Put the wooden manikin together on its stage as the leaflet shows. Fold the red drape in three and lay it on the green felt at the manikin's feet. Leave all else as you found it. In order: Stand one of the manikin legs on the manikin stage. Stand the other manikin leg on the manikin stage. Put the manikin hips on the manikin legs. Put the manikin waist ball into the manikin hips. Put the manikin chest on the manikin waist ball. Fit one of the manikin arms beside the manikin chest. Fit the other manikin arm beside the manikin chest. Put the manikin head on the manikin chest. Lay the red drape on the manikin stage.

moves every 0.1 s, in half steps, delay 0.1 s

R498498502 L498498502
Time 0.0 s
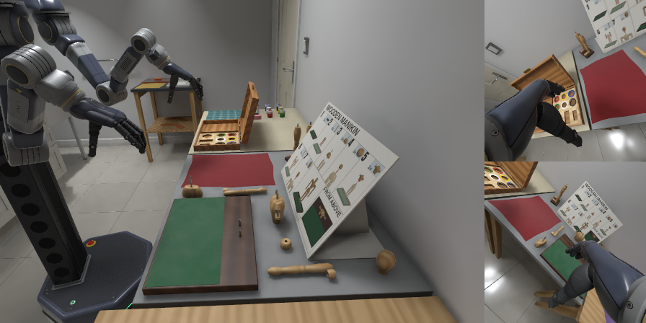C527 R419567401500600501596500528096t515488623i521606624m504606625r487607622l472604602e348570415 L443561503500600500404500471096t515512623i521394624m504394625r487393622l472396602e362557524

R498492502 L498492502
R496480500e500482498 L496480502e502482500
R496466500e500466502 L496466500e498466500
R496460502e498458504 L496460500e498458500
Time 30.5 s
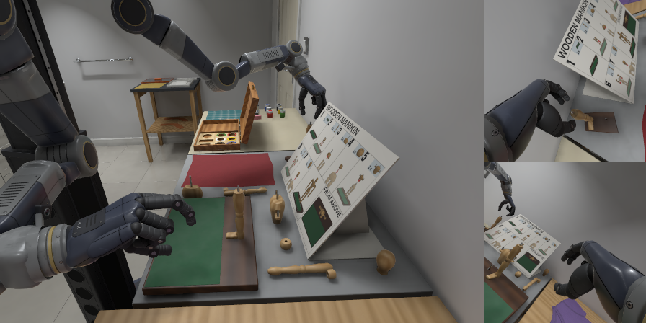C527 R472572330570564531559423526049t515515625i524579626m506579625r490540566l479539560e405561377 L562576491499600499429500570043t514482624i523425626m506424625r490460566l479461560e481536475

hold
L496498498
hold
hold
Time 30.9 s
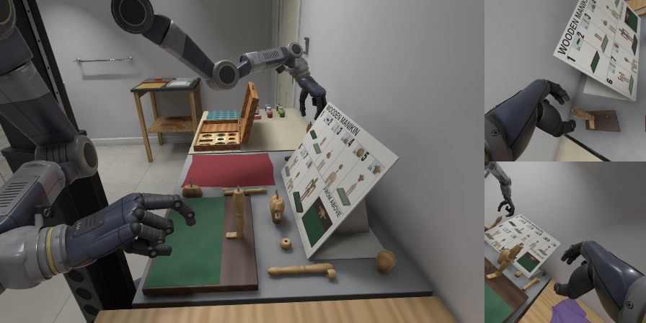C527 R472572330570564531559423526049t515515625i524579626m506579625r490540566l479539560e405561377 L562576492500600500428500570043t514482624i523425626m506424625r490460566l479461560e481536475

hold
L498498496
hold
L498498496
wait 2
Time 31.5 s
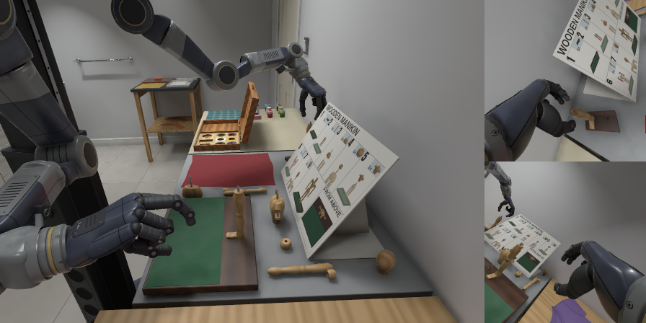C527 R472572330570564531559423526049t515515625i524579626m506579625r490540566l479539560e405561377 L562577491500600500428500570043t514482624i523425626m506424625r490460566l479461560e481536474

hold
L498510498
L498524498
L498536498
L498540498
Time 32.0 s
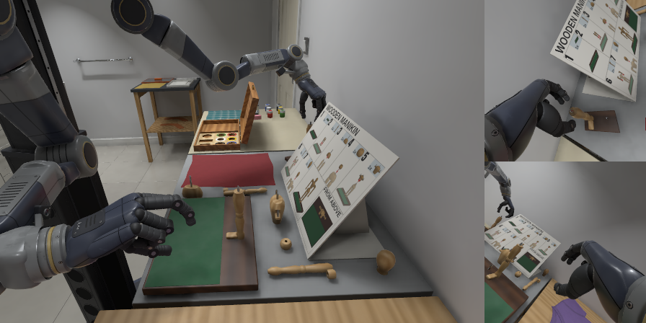C527 R472572330570564531559423526049t515515625i524579626m506579625r490540566l479539560e405561377 L562580491500600500428500570043t514482624i523425626m506424625r490460566l479461560e481537474

L498534498
L498524498
hold
L496502498
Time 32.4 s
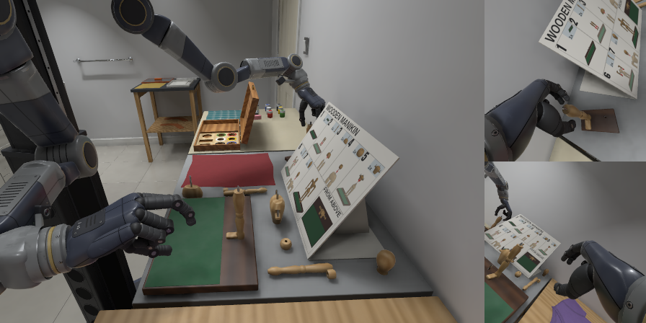C527 R472572330570564531559423526049t515515625i524579626m506579625r490540566l479539560e405561377 L562587491500600500428500570043t514482624i523425626m506424625r490460566l479461560e480538475

hold
hold
Lt501496500i500505500m500504500
Lt501495500i500506500m500505500
Lt500495500i500506500m500505500
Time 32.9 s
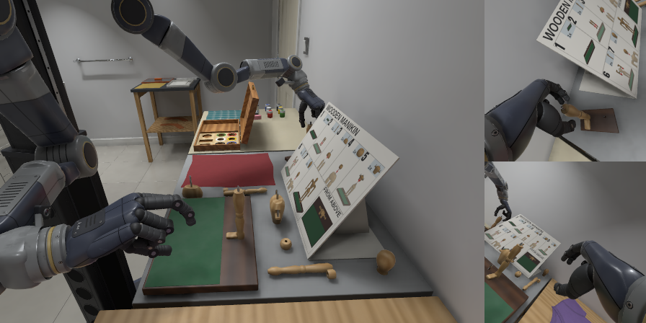C527 R472572330570564531559423526049t515515625i524579626m506579625r490540566l479539560e405561377 L562587491500600500428500570039t515481624i523427626m506426625r490460566l479461560e480538474

Lt500495500i500506500m500505500
Lt500496500i500506500m500505500
Lt500496500i500506500m500505500
Lt500496500i500506500m500505500
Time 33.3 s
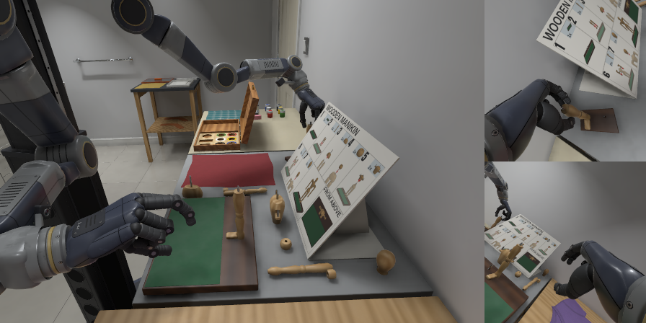C527 R472572330570564531559423526049t515515625i524579626m506579625r490540566l479539560e405561377 L562587491500600500428500570027t515475624i523435626m506433625r490460566l479461560e480538474

Lt500496500i500506500m500505500
Lt500495500i500506500m500505500
Lt500499500i500502500m500501500
Lt501491498i499505498m500503498r500500499l500500499
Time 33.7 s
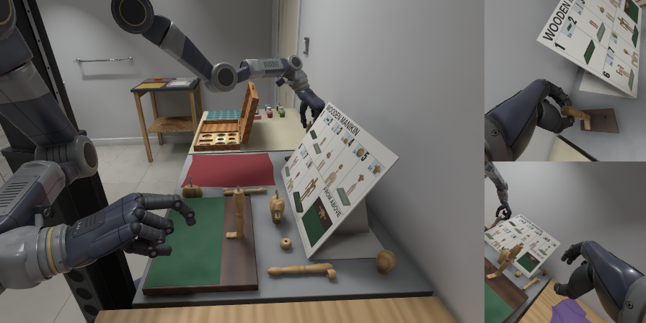C527 R472572330570564531559423526049t515515625i524579626m506579625r490540566l479539560e405561377 L562587491500600500428500570020t515474625i524439626m506437626r490460566l479461560e480538474

Lt501482494i498508496m500507496r500500497l500500497
Lt502477492i498511495m500510495
Li498511496r500500497l501500497
L498496498i498512496m500511496r500500497l501499497
L498486498r500500497
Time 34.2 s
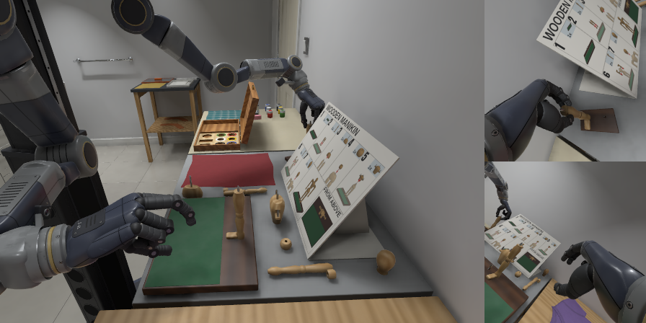C527 R472572330570564531559423526049t515515625i524579626m506579625r490540566l479539560e405561377 L562587491500600500428500570017t515471624i524440625m506437625r490460563l479461556e480538474

L498470498r500500497l500500498
L496448496500498500500r500500497l500500498
L491428491500494500500
L480418480500488500500
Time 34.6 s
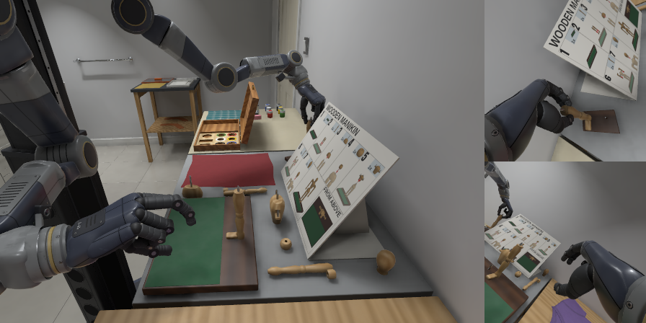C527 R472572330570564531559423526049t515515625i524579626m506579625r490540566l479539560e405561377 L562579490500600500428500569017t515471624i524441625m507437625r491460559l479460553e480538473

L471414466500482500500i498511496r500499498l500499498
L464416455500478500500
L457422445500476500500
L451430438498476502500t503479493m499512495r499499499l500499499
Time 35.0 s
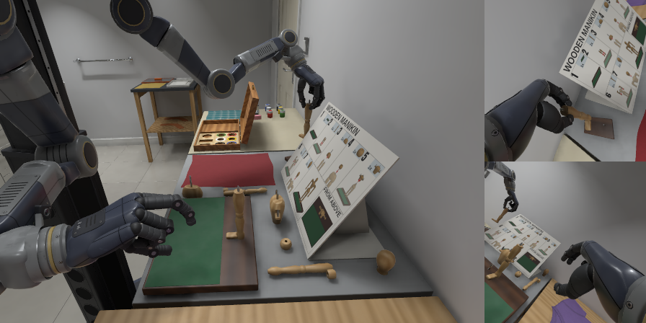C527 R472572330570564531559423526049t515515625i524579626m506579625r490540566l479539560e405561377 L556561483501600500418500558017t515471624i524441625m507437625r491459557l479459551e476544466

L446436432498474502500
L442446429500474502500
L437454425500476502500r500498499
L437460421498476502500e474520454
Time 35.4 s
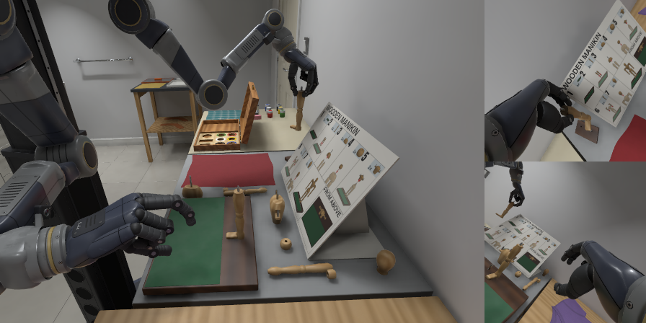C527 R472572330570564531559423526049t515515625i524579626m506579625r490540566l479539560e405561377 L544549468500600500409500541017t515471624i524441625m506437625r490459556l478459551e471550457

L437466419498474500500
L435474419500474502500
L435480417500476502500
L435486417500476500500
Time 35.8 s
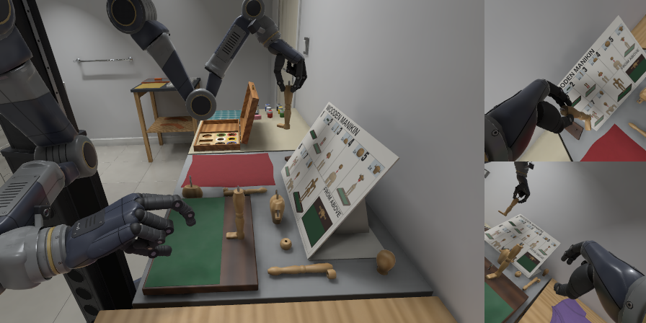C527 R472572330570564531559423526049t515515625i524579626m506579625r490540566l479539560e405561377 L531542450500600500403500523017t515471624i524441625m506437625r490457556l478459551e464554448

L433492419500476500500
L433498419498476502500
L435502419498476502500e465510463
L437506421500476502500e453508444
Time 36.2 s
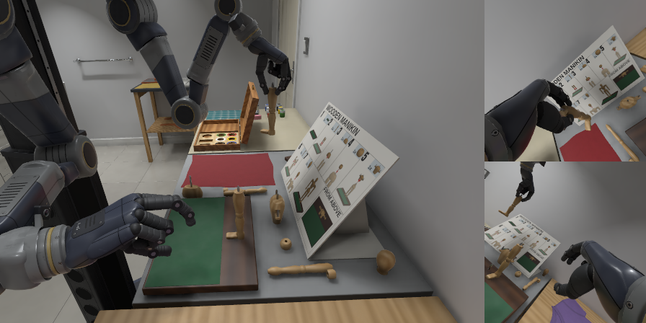C527 R472572330570564531559423526049t515515625i524579626m506579625r490540566l479539560e405561377 L517541432501600500400501504017t515471624i524441625m506437625r490457556l478459551e455557441

L439510425500476502500e442506437
L439518425500478500500e436506449
L437524423500478500500e433506462
L437530425500476502500e436504473
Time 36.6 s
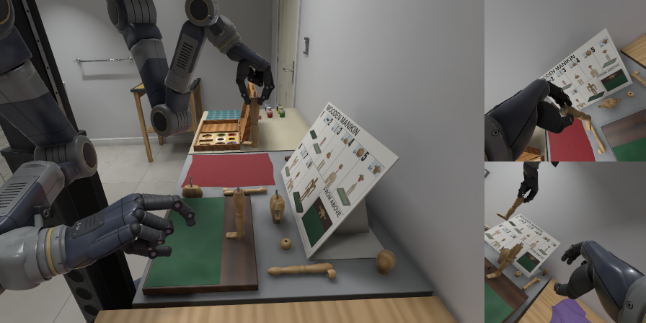C527 R472572330570564531559423526049t515515625i524579626m506579625r490540566l479539560e405561377 L504544415501600500401501486017t515471624i524441625m506437625r490457556l478459551e441559430

L438538427500476502500e438504481
L442546429500476500500e439504487
L444552432500476500500e439500489
L449562438500474500500e441498493
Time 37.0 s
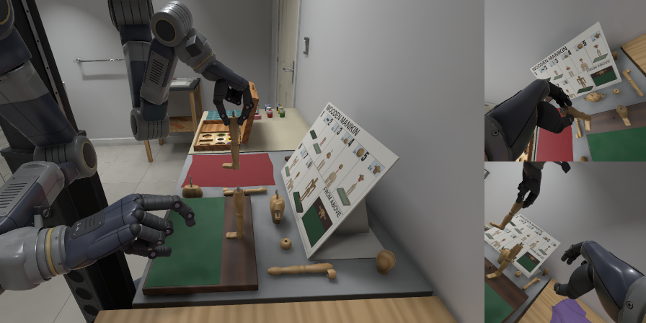C527 R472572330570564531559423526049t515515625i524579626m506579625r490540566l479539560e405561376 L491553399500600500405500468017t515471624i524441625m506437625r490457556l478459551e427560427

L453570444500476500500e450498498
L470570456498480500500e470500503
L491562471498482502500
L521544484498488502500
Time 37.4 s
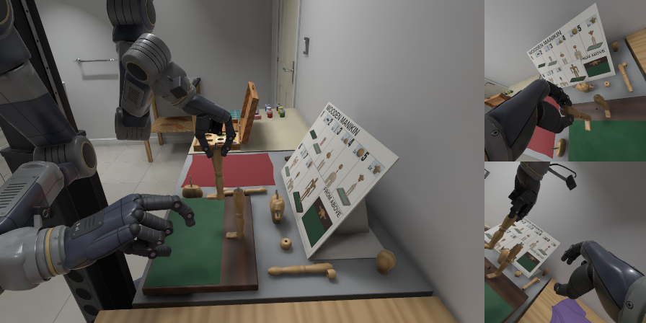C527 R472572330570564531559423526049t515515625i524579626m506579625r490540566l479539560e404561376 L483568388501600500412501452017t515471624i524441625m506437625r490457556l478459551e420560427

L546526494
L550520500t504479493
L540520503500500498500
L522518504
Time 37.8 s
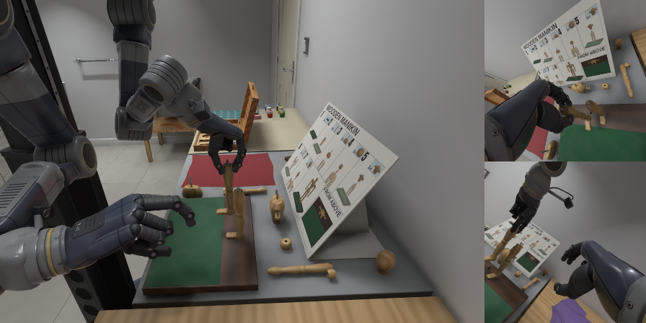C527 R472572330570564531559423526049t515515625i524579626m506579625r490540566l479539560e404561376 L492575386499600500414499449017t516471624i524441625m506437625r490457556l478459551e423559425

L508516503
hold
L498502502
hold
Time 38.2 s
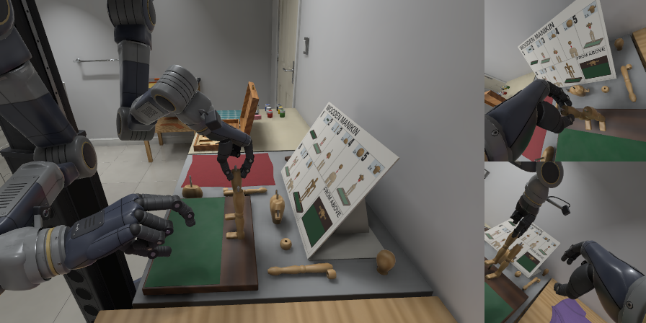C527 R472572330570564531559423526049t515515625i524579626m506579625r490540566l479539560e405561376 L495578386500600500414500449017t516471624i524441625m506438625r490457556l478459551e423559426

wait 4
L498498504
hold
L498500504t501479493m499512494
hold
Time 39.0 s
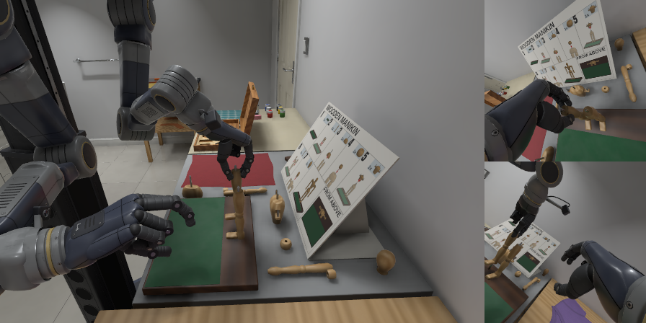C527 R472572330570564531559423526049t515515625i524579626m506579625r490540566l479539560e405561376 L495578386500600500414500449017t516471624i524441625m506438625r490457556l478459551e423559426

hold
L500502500502504502500
L504504500504506502500
L504506500504508500500
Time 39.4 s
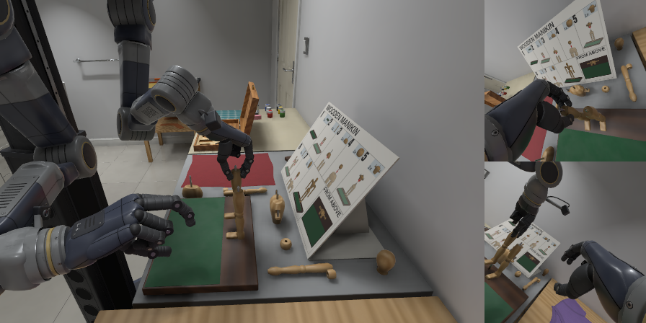C527 R472572330570564531559423526049t515515625i524579626m506579625r490540566l479539560e405561376 L495578386499600501413500450016t516471624i524441625m505438625r490457556l478459551e423559426

L502508500504506500500
L500510500
L500508502500502500500
L498508502
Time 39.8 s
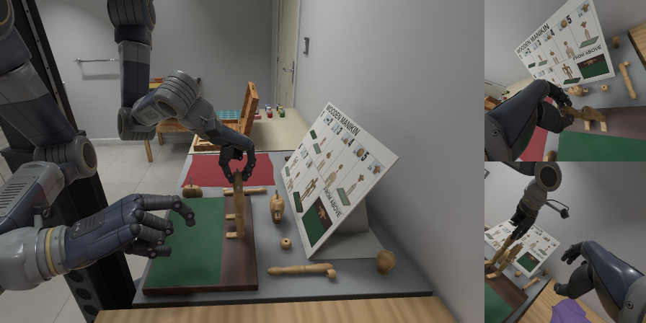C527 R472572330570564531559423526049t515515625i524579626m506579625r490540566l479539560e405561376 L496580386500600503412501453016t516471624i524441625m505438625r490457556l478459551e424560427

L498510502
L498510502
hold
hold
